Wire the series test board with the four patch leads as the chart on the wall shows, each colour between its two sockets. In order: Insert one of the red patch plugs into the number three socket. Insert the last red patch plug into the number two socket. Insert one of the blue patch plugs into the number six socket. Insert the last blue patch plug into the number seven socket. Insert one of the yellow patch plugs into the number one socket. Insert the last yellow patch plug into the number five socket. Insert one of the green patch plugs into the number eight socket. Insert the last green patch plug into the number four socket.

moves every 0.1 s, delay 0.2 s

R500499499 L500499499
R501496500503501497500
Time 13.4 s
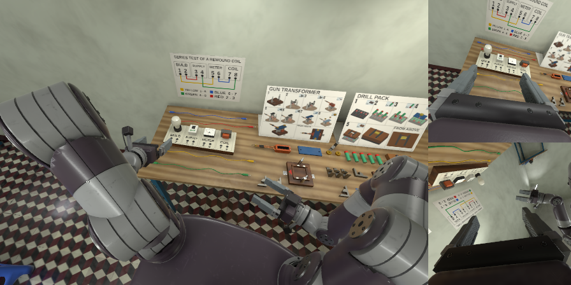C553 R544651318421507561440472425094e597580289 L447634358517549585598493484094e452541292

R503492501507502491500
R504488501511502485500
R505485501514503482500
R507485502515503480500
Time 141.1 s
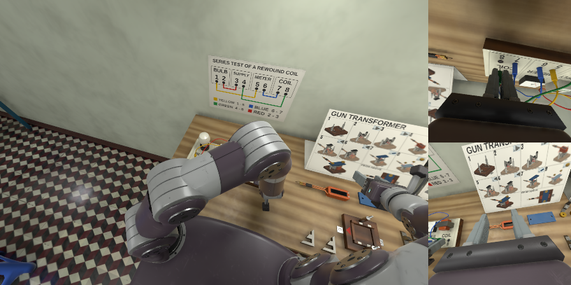C553 R629633320524561576596500470049e580541259 L558675341521580557406500534011e522565298

L499504500499500500500
L499503500
L499502500
L499502499
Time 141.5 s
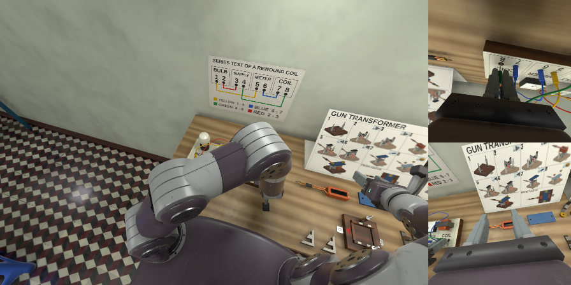C553 R629633320524561576596500470049e580541259 L559677341520581556406501534011e523566298

L499502499
L499502500
L498503500
L498504499
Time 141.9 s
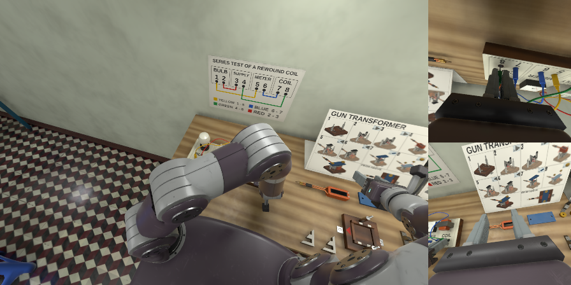C553 R629633320524561576596500470049e580541259 L559678341520581555406501534011e523567299

L499505499
L500506500
L500506500
L499506500
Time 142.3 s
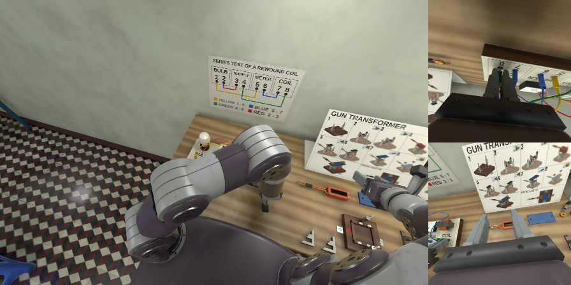C553 R629633320524561576596500470049e580541259 L559679341520580556406500534011e524569299

L499508500
L499508500
L500506500
hold
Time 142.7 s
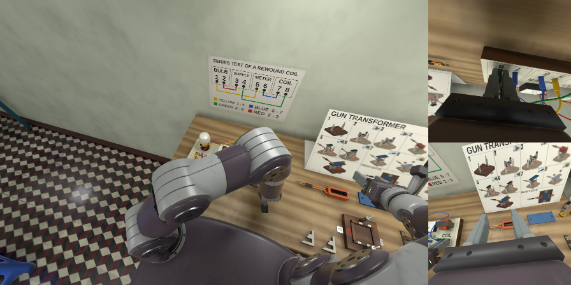C553 R629633320524561576596500470049e581541259 L559681341521580556406501534011e525571299

hold
hold
L499502500499501501515
L499498499499501501510
L497484493499500500500
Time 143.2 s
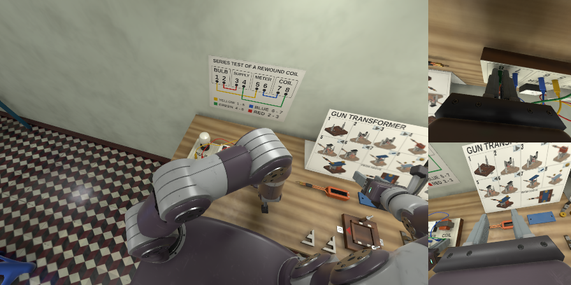C553 R629633320524561576596500470049e581541259 L559682341520580557406500533011e525571299

R496498500500499500506 L493469486499499499503
R485499500500493500500 L489456481499499499500
R473500502501487500513 L487448481499498499509
R459502504501482500500 L484446487499494497500
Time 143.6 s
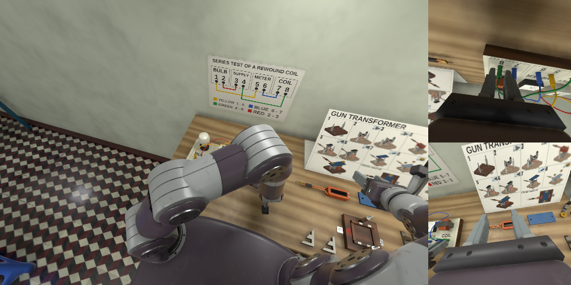C553 R629633320523561576596500471049e580541259 L557675338520580556406501534022e521564296

R446504505501478500516 L480446495498491495511
R441504506501479500500 L474451507497487492500
R440504506501480500500e494497506 L467458517496483489505
R439504505501482500500e494497507 L461469522495480487500e456481499
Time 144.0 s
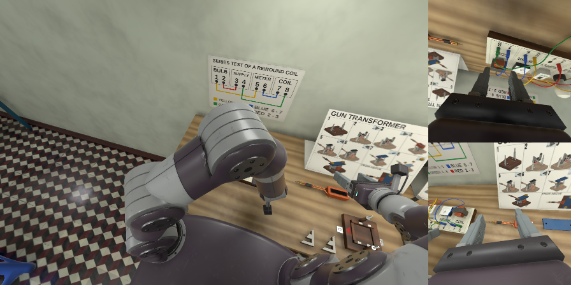C553 R612635322503560580600500496065e578541259 L551652332521580556404506527042e506545289

R440505505501483501504 L457481524494478487500e460488498
R441505505500484501500 L454488523494477487500
R441504504500485500500 L453490522494477486503
R441505503500486500500 L452494522494478486500
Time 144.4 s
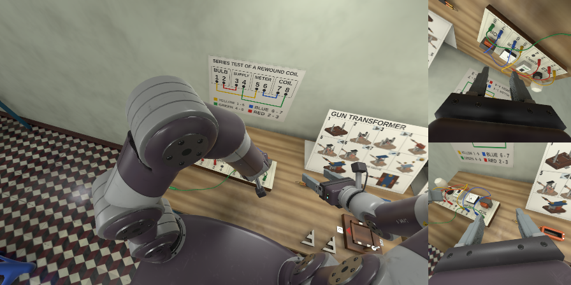C553 R586637325482560578597499523069e574540261 L535638341521581555403526498047e488536288

R441505503500486501500 L451496522494478487500
R442505503501487501500e487503514 L451497522495478487500
R446505503501488501500e489501517 L454498521495478488500
R461504502500491501500 L466499515497484491500
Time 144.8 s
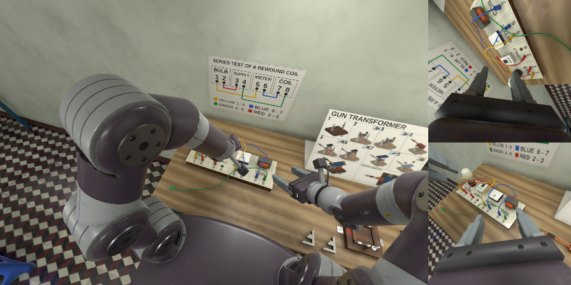C553 R561639327466560572590500543069e567540264 L514635351520582554417544464050e475534285

R475502501500493500500 L478499509498489494500
R481501500501495500500 L484500506498492496500
R482501501501496501500 L485500505498493497500
R482501501500496501500 L486499506499493496500
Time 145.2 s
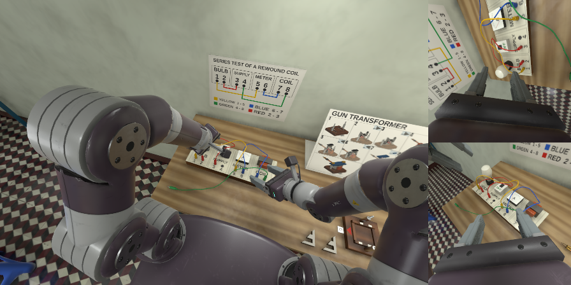C553 R543641328456560567584500555069e563541268 L499634358520582554436553444050e470535283

R482502501500496500500 L486499507500492496500
R471503502500493500500 L478499510499488493500e497500505
R455505503500489500500 L468499514497483488500
R446507504500487500500 L464499517497479486500
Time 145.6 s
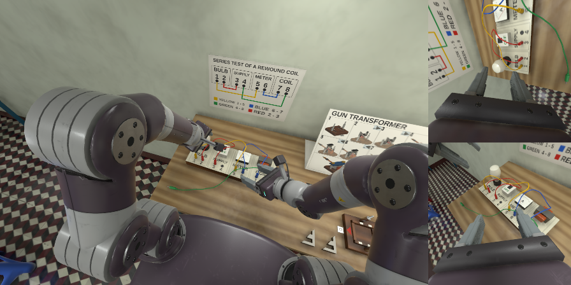C553 R534642329452559565580500559069e560542270 L492634361519582555446555436050e469536284

R444508504500487501500 L464500516497478486500
R444509502500486501500e477514512 L467499514497479485500e492497517
R444510502501485501500e476515513 L470498512497479485500e491498516
R446511502501484501500e475516520 L474498511498479485500
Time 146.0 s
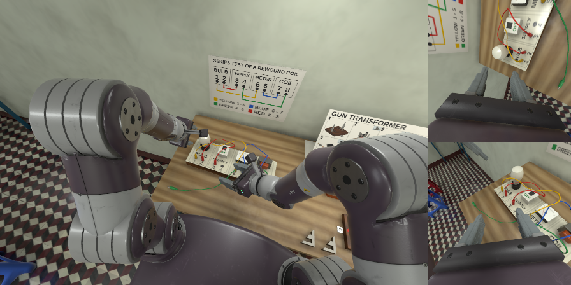C553 R515645331443560557571500571069e550546277 L479635366519581556474559424050e467535290

R447513501500483501500 L476498510499479485500
R448518501500481501500 L478498509499479484500
R451522501500479501500 L481498508499480484500
R463521499500482501500 L483498507498481484500
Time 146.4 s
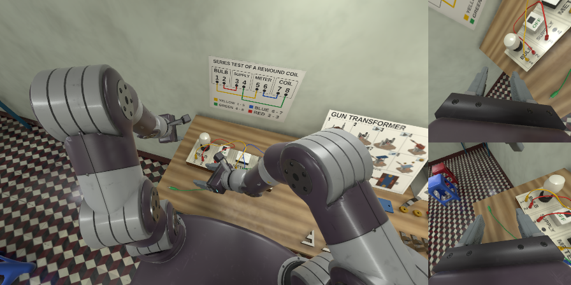C553 R487652332430559540550500587069e539554285 L465635372520577560519557420050e462536296

R478517498500486501500 L484498506499480483500
R490509498500491501500 L487498504500481483500
R498503499 L489497502499482482500
L490497502499482482500
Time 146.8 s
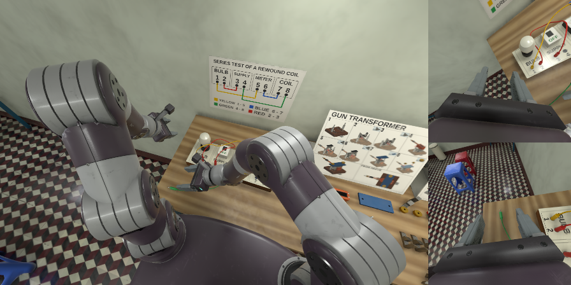C553 R470661332422559520525500597069e530564294 L457635375521573565556545430050e459537299

L491498501500482482500
L493498501500482481500
L494497500500483481500
L495498500500487484500
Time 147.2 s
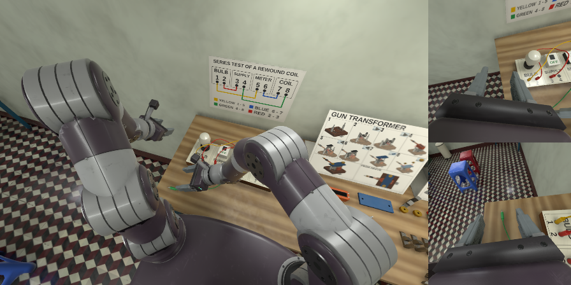C553 R469662332421558518522500597069e530566296 L452634377523568569580527447050e455538301

L497498500500491489500
L499498499500495494500
L500499499500498498500
hold
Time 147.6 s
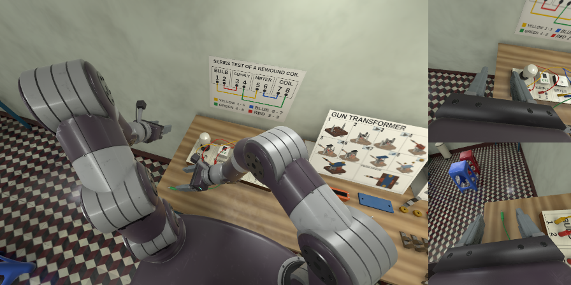C553 R469662332421558518522500597069e530566296 L449634377524562575595502468050e452539302

L501499499
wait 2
L501499498
R502498498 L502499498
hold
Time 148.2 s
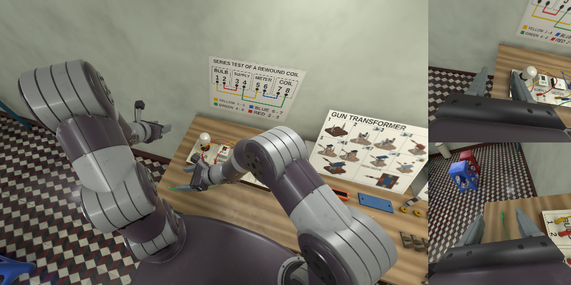C553 R469662332421558518522500597069e530566296 L449634377524561575595500470050e452539302

R501499499
hold
hold
R491506502501503500471
R481515505501505500469
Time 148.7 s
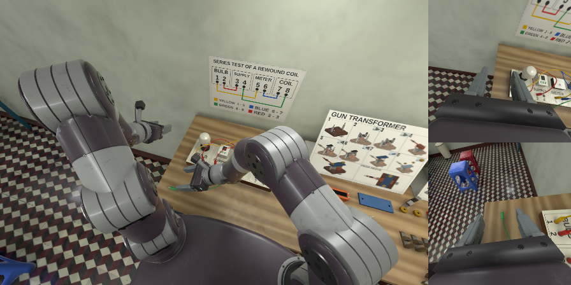C553 R470662332421558518522500597069e530566296 L449634377524561575595500470050e452539302

R475523506500506500500
R473528507500506500500
R479534505501505500500
R487537503501504500500
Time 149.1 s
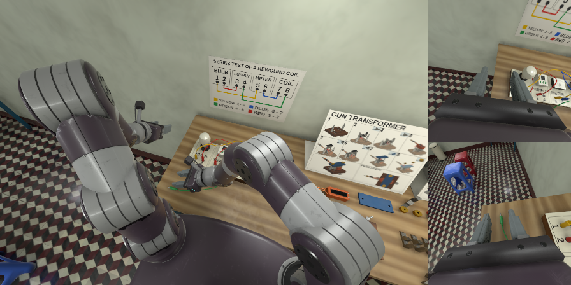C553 R462668334422558523528500596038e524572296 L449634377524561575595500470050e452539302

R494531502
R498521500501502500500
R500511499
hold
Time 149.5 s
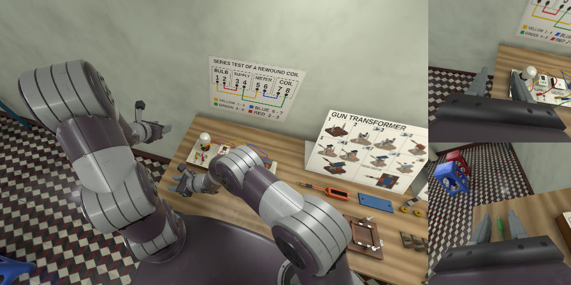C553 R455683336423558527533500594038e517586299 L450634377524561575595500470050e453539302

hold
hold
R500500498500500501482
R500502497
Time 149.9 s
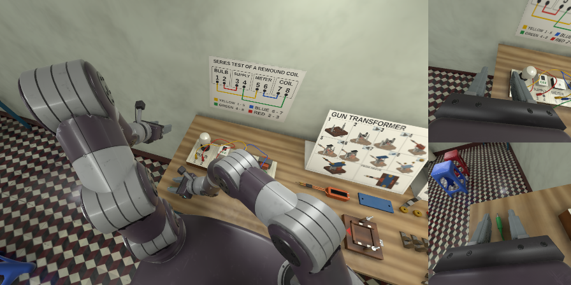C553 R454686336424558528534499594038e516589299 L449634377524561575595500470050e453539302

R500503496
R500504497
R501504498499501500500
R501505499
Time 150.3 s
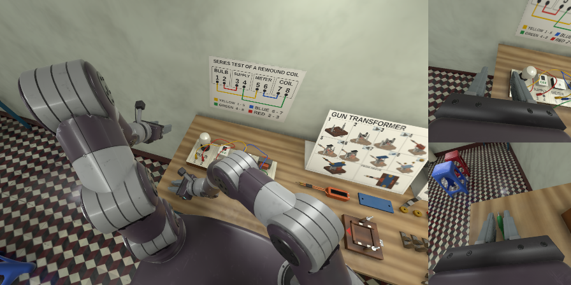C553 R454687335423558528534500594020e515590299 L449634377524561575595500470050e453539302

R501505499500500500500
R501504499
R501504500
R500505499
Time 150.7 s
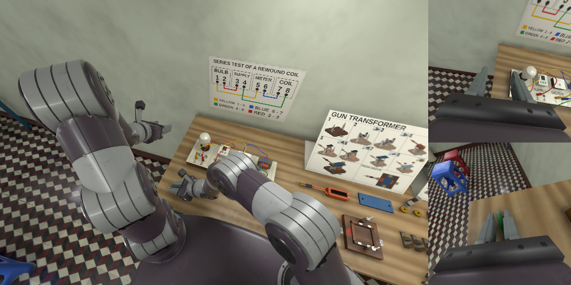C553 R454690335423558528534500594020e515592299 L449634377524561575595500470050e453539302

R501499499
hold
hold
R500499499
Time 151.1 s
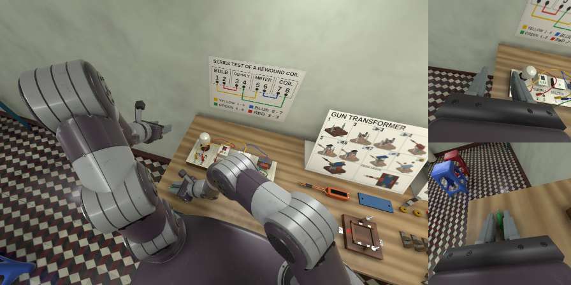C553 R454690335423558528535500594020e515593299 L449634377524561575595500470050e452539302

hold
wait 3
R501499499500500500480
hold
hold
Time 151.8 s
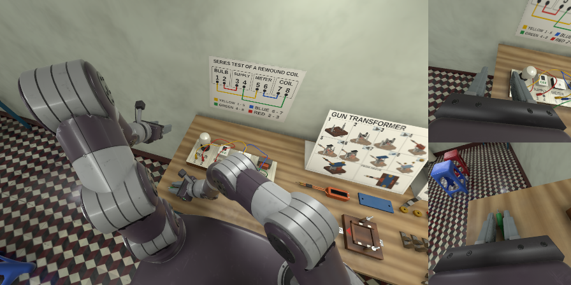C553 R454690335423558528535500594020e515593299 L449634377524561575595500470050e453539302

hold
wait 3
R500495499
R500490499
R501483499
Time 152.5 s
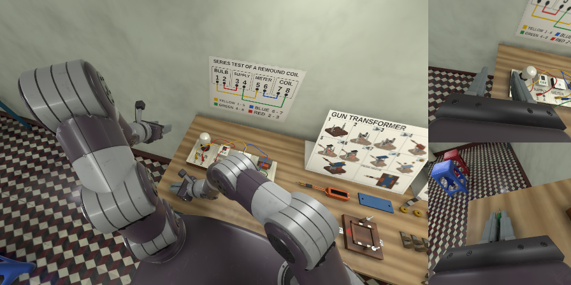C553 R454690335423558528535500594011e515593299 L449634377524561575595500470050e453539302

R501478499
R500478499
R500482499
R500490500
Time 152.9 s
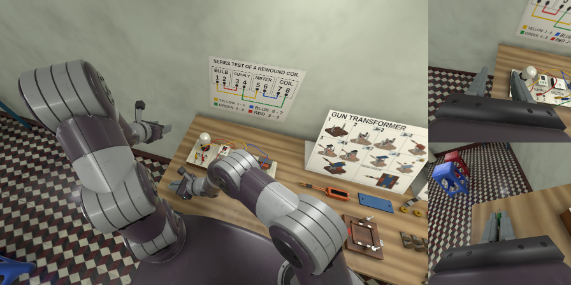C553 R454685335423558528535500594011e516587298 L449634377524561575595500470050e453539302

R500496500
hold
hold
R507486505507499497500
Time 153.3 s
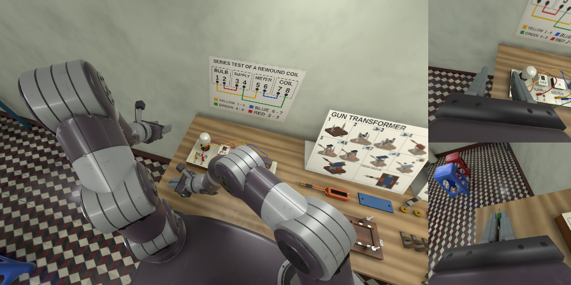C553 R454679335423558528535500594011e517583297 L449634377524561575595500470050e452539302

R513472511514498494500
R517463514518498490500
R520456517521497487500
R522454519521496484500
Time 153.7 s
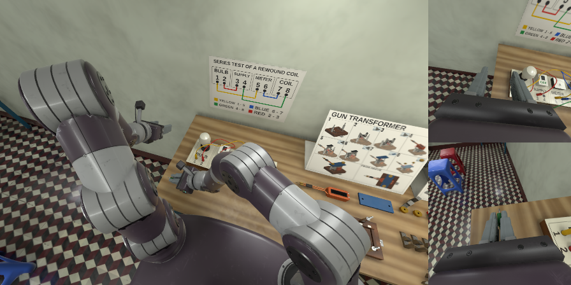C553 R458671339426558535532485593010e519577295 L450634377524561575595500470050e453539302

R523456520520497483500
R524457521519497482500
R524460521518496480500
R523465520515496481500
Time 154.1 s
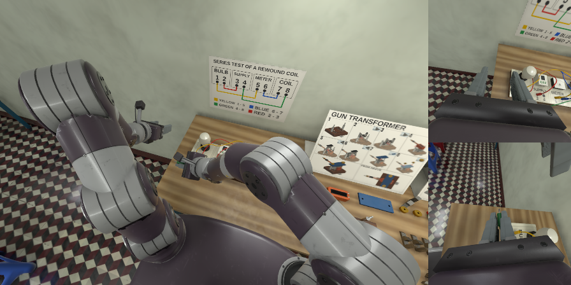C553 R467651348438560550520450584010e527562286 L449634377524561575595500470050e452539302

R521469518513497482500
R522470519512497481500
R527470520512496478500e519517478 Le500500501
R531471523511495476500e510502492
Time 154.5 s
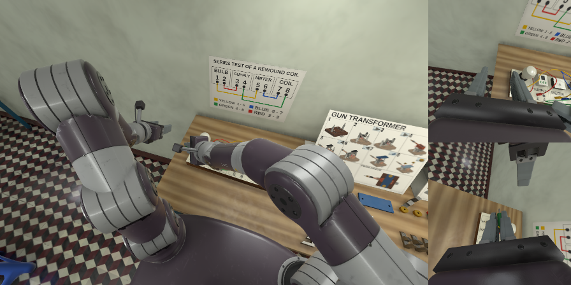C553 R476638355451563560502432573010e535556278 L449634377524561575595500470050e452539302

R532472527509495475500e502486505 Le499499501
R532478527507495475500
R534483527506494475500
R537487528504494474500
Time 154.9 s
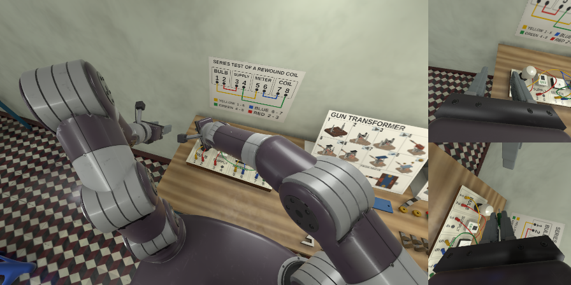C553 R488626366468567567472425560010e539557274 L449634377524561575595500470050e452539303

R538493528502493474500
R539498530500493474500
R539502532498492474500
R539507533496492475500
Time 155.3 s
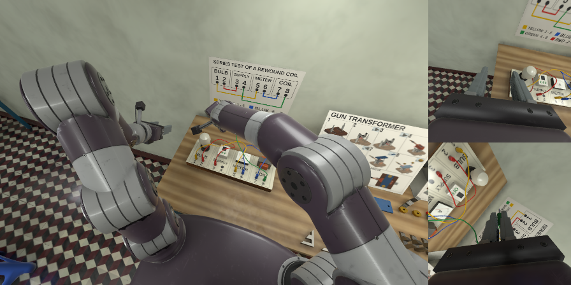C553 R505621380490572569436442551010e539553281 L449635377524561575595500470050e452539303

R539512535494491476500
R536521536493491478500
R530532535494492481500
R518538518494493485500
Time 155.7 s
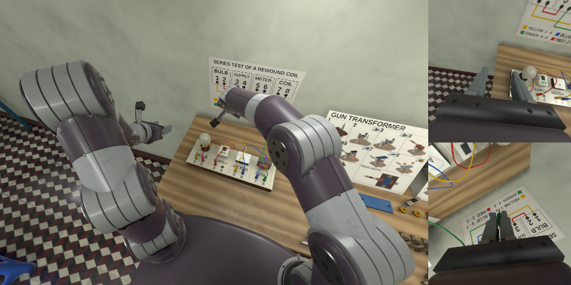C553 R520625393507576564416470545010e539557295 L449635377524561575595500470050e452539303

R502538491495494489500
R489527466497496493500
R483514449498498496500
R481505442
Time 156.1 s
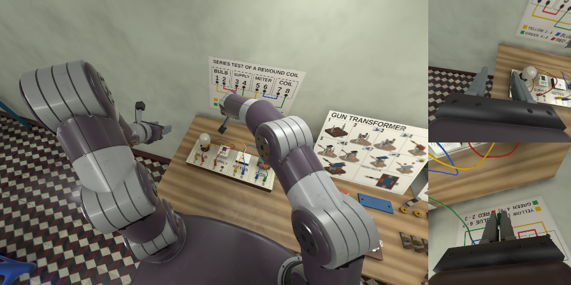C554 R526642398520579557407496537010e536568305 L449635377524562575595500470050e452539302

R480502442
R481503443
R481507443498500499500
R483517450
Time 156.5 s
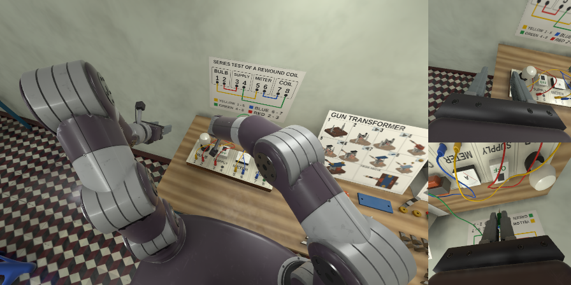C553 R518645378520579558406498535010e533561292 L449634377524561575595500470050e452539303

R486531460
R492545476
R499554494
R503549505
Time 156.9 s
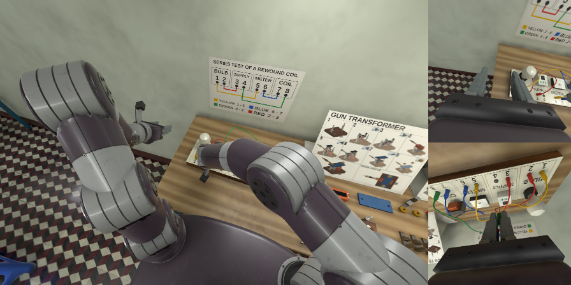C553 R510655355521580557406500535010e529560283 L449634377524561575595500470050e452539303

R504536508
R503520505501500501500
R502508501
hold
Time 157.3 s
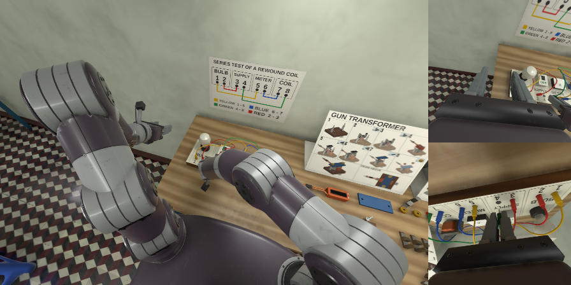C553 R510673356521580556406500535010e525574288 L449635377524562575595500470050e452539302

hold
hold
hold
hold
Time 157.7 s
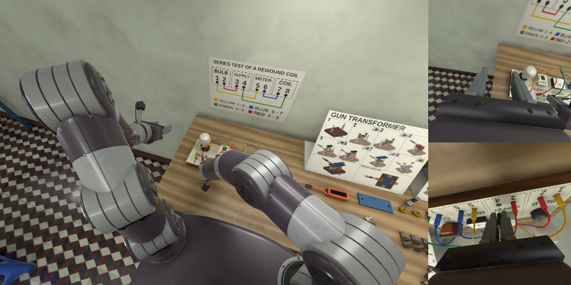C553 R511676357521580557407499535010e525576289 L449635377524561575595500470050e452539303

hold
R501499499
hold
R501501501
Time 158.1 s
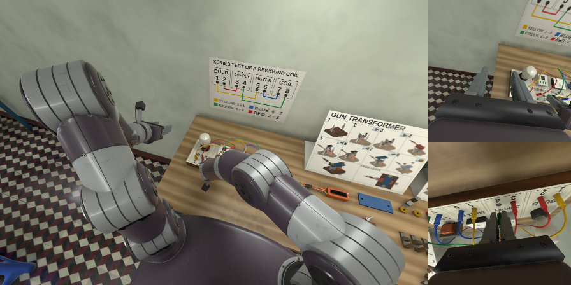C553 R511676357521580557407499536010e525576289 L449635377524561575595500470050e452539303

R502502502
R502503503
R501503502
R501503500
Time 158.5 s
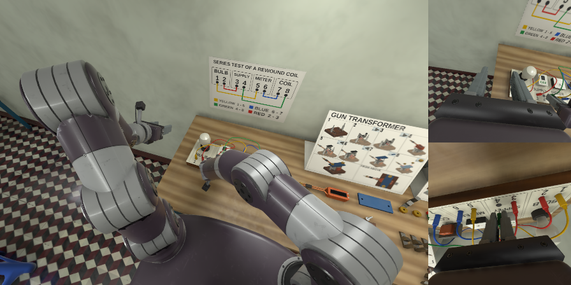C553 R511676358521580557407499536010e525576290 L449635377524561575595500470050e452539303

R501502499
R500502499
R500502499
R500502499
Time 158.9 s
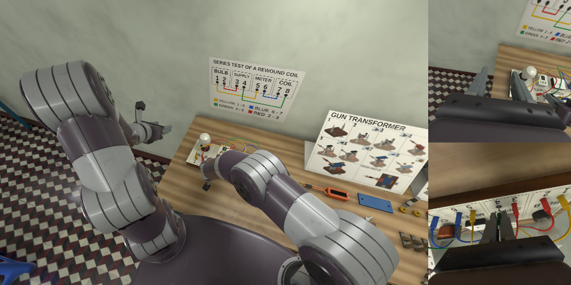C553 R511678359521580557407499536010e525578291 L449635377524561575595500470050e452539303

R501502499
R501503498
R501504498
R501506499
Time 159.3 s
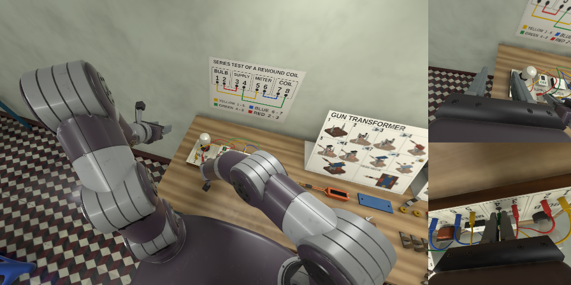C553 R511679359521580557407499535010e524579291 L449635377524561575595500470050e452539303

R501506500
R501506500
R501506500
R501508500
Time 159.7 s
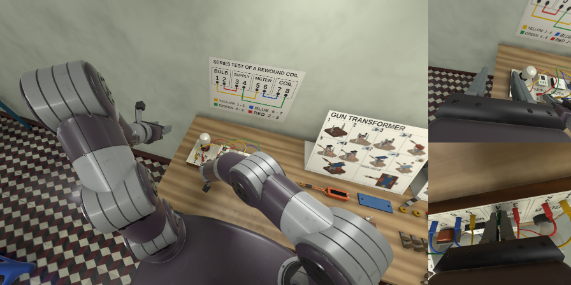C553 R511681359521580557407499536010e524580292 L449635377524561575595500470050e452539303

R501508500
hold
hold
hold
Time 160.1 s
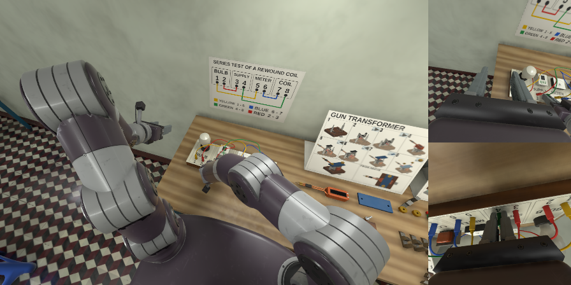C553 R511682359521579557407499536010e523582292 L449635377524561575595500470050e452539303

R501501500499500501514 Le503504494
R501498499499500501510
R499489494
R496479487500500500500
R494472481500500499503
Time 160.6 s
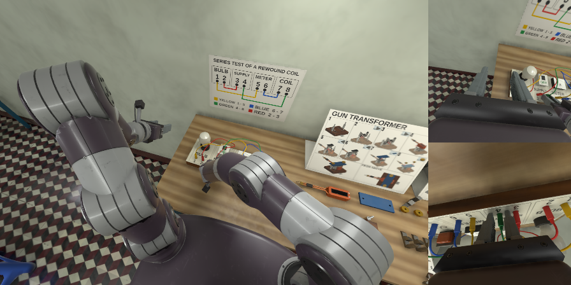C553 R511680358521580557407499536023e524580291 L449633377524562575595500470050e453539301

R493465479501500499508
R494462480502500499500
R495462483502500499508
R495461485502500499500
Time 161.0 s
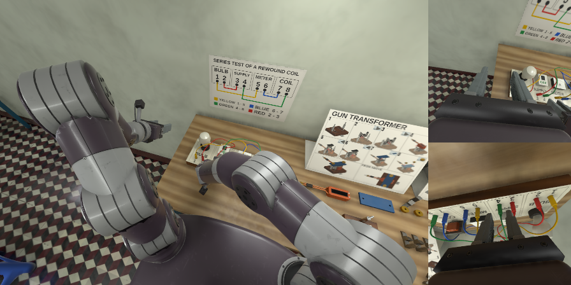C553 R508669351521579558406499535028e525570284 L449633377524561575595500470050e453539301

R496461486503500499503
R498469490503501498500
R499479494
R499489497
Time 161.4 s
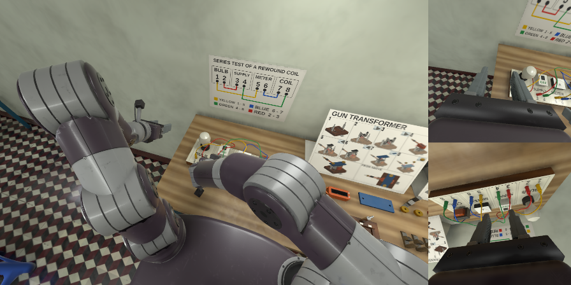C553 R506652345521576561406498535039e528558275 L449633377524561575595500470050e453539301

hold
hold
hold
hold
